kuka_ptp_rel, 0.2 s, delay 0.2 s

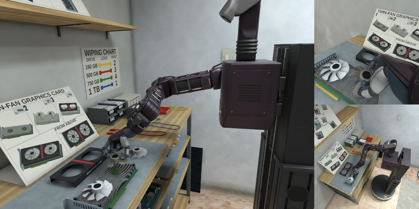R joints 79 5 -96 102 34 -72 119, 468 186 82, 2 46 -89, 100 -5 0, 18, tips 14 18 91, 15 59 92, 5 38 53, -9 35 47, -18 35 43. Torso joints 655. Base. Camera 176 749 442, 23 -93 -27, -97 -23 -3

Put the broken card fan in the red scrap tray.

PTP_REL {A1 2.77, A2 3.90, A3 -2.37, A4 5.39, A5 0.42, A6 -1.58, A7 5.17}
GRIP(2.5)
